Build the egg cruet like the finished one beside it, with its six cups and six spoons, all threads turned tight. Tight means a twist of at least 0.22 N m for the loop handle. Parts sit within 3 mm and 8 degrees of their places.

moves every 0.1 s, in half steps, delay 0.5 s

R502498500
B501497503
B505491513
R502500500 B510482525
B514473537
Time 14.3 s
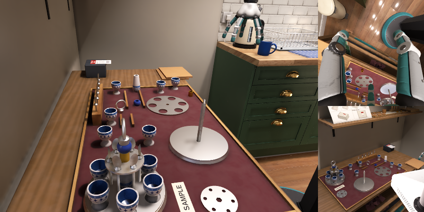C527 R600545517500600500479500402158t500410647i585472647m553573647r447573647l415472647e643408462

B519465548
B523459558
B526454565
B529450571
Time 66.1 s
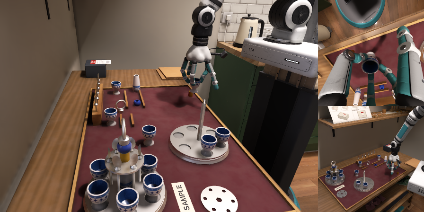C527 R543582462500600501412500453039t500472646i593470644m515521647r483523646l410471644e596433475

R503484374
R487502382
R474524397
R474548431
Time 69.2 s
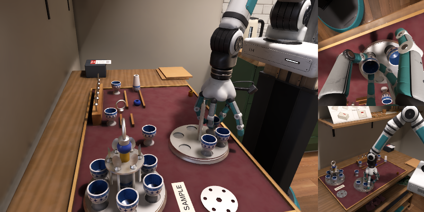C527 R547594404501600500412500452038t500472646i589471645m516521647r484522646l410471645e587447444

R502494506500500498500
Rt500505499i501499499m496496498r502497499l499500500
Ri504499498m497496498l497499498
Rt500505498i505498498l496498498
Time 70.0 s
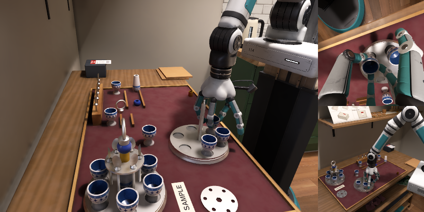C527 R547593405501600500412501452039t500472647i590471644m515521647r483523647l409471644e587446444

R502496500490500500500
R502502502492500500500
R500510502
Rr503496498
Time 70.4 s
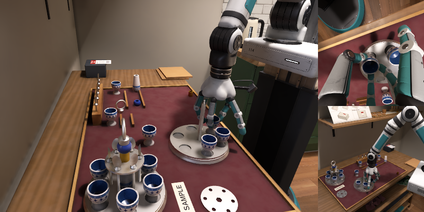C527 R547593405501600500412501452039t500472647i596469642m515521647r483523646l405469642e587446444

Rt500506498i499501500l501500500
Ri498501501l502500501
R502500502i498501501m497495498r504496498
Rt500505498m497496499r503497499
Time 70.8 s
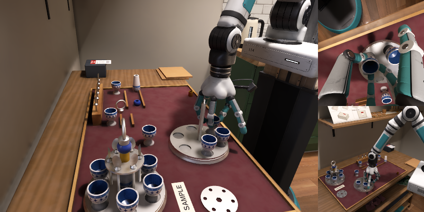C527 R547594404502600495412499452039t500472647i596469642m515521647r483523646l404469642e587446445

Rt500501500i501500500m499499500r501499500
Rt500499500m500501500r499500500l499500499
R500502502
Rt500499500m501501500r500501500
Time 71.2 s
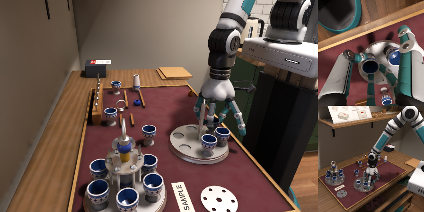C527 R547595404502600495412499452039t500472647i594470643m515521647r483523646l406469643e587446445

Rt500499500r500501500
R502494502
R502476502t500496500m503503500r497503500
R502452502t500495500i508497494m504505500r497504500l492498495
R502418498i511496492l487496492
R500394488500502500500i512496491l487496491
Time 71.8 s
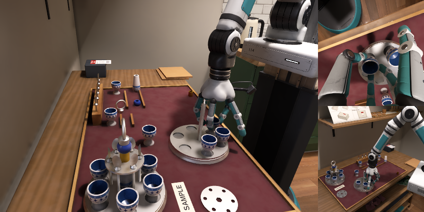C527 R547595404502600495412499452042t500471647i595469643m516523647r482524646l405469642e586447445

R495388476502506500500i510497492l490497493
R481398466504508500500i507498494l494498495
R449428465504510500500i505498496
R419458470502510500500l498499498
